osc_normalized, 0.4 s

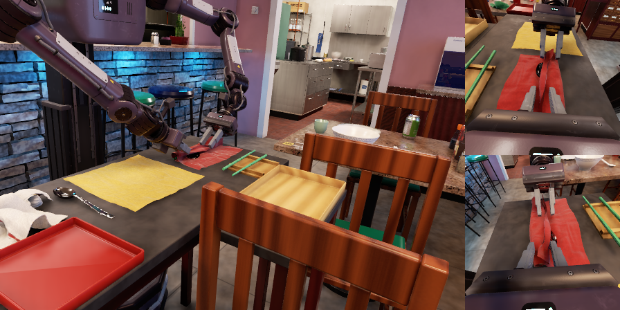R 356 44 39, 0 82 -57, 100 0 0, 32. L 371 162 34, 0 -82 -57, -100 0 0, 26. Base. Camera 987 -743 379, -47 82 -33, 85 52 8

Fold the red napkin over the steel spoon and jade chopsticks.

[0.000, 0.000, 0.000, 0.000, 0.000, 0.000, 0.42, 0.005, 0.003, -0.004, 0.000, 0.000, 0.000, 0.53, 0.000, 0.000, 0.000]
